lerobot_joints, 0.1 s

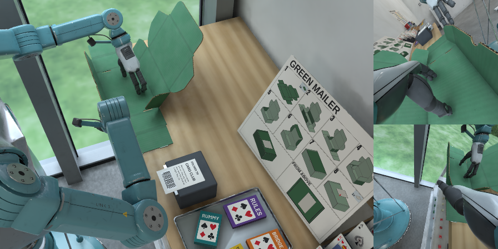R joints 49 25 -61 119 56 -91 29, 323 -35 889, -39 -13 -91, 56 75 -35, 28, tips 55 104 75, 26 141 101, 5 153 102. L joints 56 23 -36 54 78 -83 -80, 554 189 836, 1 -1 -100, 0 100 -1, 84, tips 15 2 124, 21 -96 126, 3 -97 125. Torso joints 317. Base. Camera 96 -745 1908, 37 49 -79, 80 -60 -1
{"right_j1.pos": 48.5, "right_j2.pos": 25.5, "right_j3.pos": -61.0, "right_j4.pos": 119.0, "right_j5.pos": 56.3, "right_j6.pos": -91.4, "right_j7.pos": 29.0, "right_grip.pos": 29, "right_thumb_x.pos": 55.3, "right_thumb_y.pos": 104.0, "right_thumb_z.pos": 74.6, "right_index_x.pos": 26.1, "right_index_y.pos": 140.6, "right_index_z.pos": 100.6, "right_middle_x.pos": 5.2, "right_middle_y.pos": 152.7, "right_middle_z.pos": 102.4, "left_j1.pos": 55.8, "left_j2.pos": 22.5, "left_j3.pos": -36.5, "left_j4.pos": 54.3, "left_j5.pos": 77.5, "left_j6.pos": -82.7, "left_j7.pos": -79.6, "left_grip.pos": 87, "left_thumb_x.pos": 15.4, "left_thumb_y.pos": 2.4, "left_thumb_z.pos": 124.0, "left_index_x.pos": 20.7, "left_index_y.pos": -96.4, "left_index_z.pos": 125.9, "left_middle_x.pos": 3.2, "left_middle_y.pos": -96.7, "left_middle_z.pos": 124.9, "t1.pos": 317.0, "forward.pos": 0.0, "left.pos": 0.0, "turn_left.pos": 0.0}

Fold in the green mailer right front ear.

{"right_j1.pos": 51.5, "right_j2.pos": 22.2, "right_j3.pos": -59.3, "right_j4.pos": 112.4, "right_j5.pos": 59.0, "right_j6.pos": -92.7, "right_j7.pos": 29.1, "right_grip.pos": 29, "right_thumb_x.pos": 55.1, "right_thumb_y.pos": 104.0, "right_thumb_z.pos": 74.6, "right_index_x.pos": 27.1, "right_index_y.pos": 143.6, "right_index_z.pos": 96.6, "right_middle_x.pos": 4.1, "right_middle_y.pos": 152.7, "right_middle_z.pos": 102.1, "left_j1.pos": 55.5, "left_j2.pos": 22.3, "left_j3.pos": -36.9, "left_j4.pos": 53.3, "left_j5.pos": 77.0, "left_j6.pos": -82.4, "left_j7.pos": -79.9, "left_grip.pos": 86, "left_thumb_x.pos": 15.5, "left_thumb_y.pos": 1.0, "left_thumb_z.pos": 124.9, "left_index_x.pos": 20.7, "left_index_y.pos": -95.7, "left_index_z.pos": 125.9, "left_middle_x.pos": 3.7, "left_middle_y.pos": -95.9, "left_middle_z.pos": 125.4, "t1.pos": 316.6, "forward.pos": 0.0, "left.pos": 0.2, "turn_left.pos": 0.0}
